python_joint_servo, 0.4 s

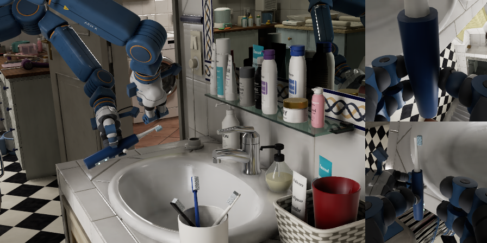R joints 25 37 -5 78 26 66 42, 529 -326 248, 18 61 -77, 16 -79 -59, 24, tips 0 -24 116, 15 23 117, -15 23 117. L joints -9 70 16 86 39 27 54, 467 -217 128, -9 -78 -62, -23 -59 78, 23, tips 0 22 113, 16 -24 116, -15 -23 116. Torso joints 246. Camera 139 -1421 524, 39 88 -27, 91 -41 -5
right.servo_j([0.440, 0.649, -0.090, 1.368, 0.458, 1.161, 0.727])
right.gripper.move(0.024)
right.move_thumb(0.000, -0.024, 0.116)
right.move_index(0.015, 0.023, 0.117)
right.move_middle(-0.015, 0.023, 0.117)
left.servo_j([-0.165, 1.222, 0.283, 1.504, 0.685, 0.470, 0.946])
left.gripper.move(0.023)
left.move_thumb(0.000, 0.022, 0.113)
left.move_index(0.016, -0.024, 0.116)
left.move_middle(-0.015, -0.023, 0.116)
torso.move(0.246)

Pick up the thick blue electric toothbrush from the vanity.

right.gripper.move(0.023)
right.move_index(0.015, 0.022, 0.118)
right.move_middle(-0.015, 0.022, 0.118)
left.servo_j([-0.155, 1.281, 0.352, 1.448, 0.625, 0.543, 0.810])
left.gripper.move(0.008)
left.move_thumb(0.000, 0.006, 0.104)
left.move_index(0.015, -0.006, 0.107)
left.move_middle(-0.015, -0.007, 0.107)
